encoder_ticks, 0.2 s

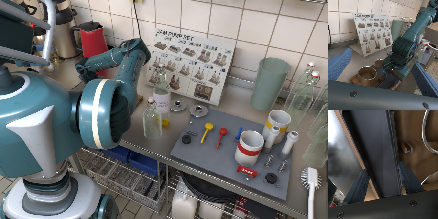R joints 92 6 -118 80 -86 76 5, 462 -42 44, -2 -23 -97, 93 -37 7, 54. L joints 67 66 -75 98 -13 45 -92, 498 168 273, 24 -97 -10, -97 -24 -1, 110. Torso joints 502. Base. Camera -400 -401 819, 73 6 -68, 7 -100 0
3097,2116,707,2955,1074,2914,2102,54,2806,2802,1195,3162,1902,2562,996,110,502,0,0,2048

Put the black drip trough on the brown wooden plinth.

3093,2121,711,2952,1082,2915,2087,44,2806,2803,1195,3163,1902,2561,996,110,502,0,0,2048
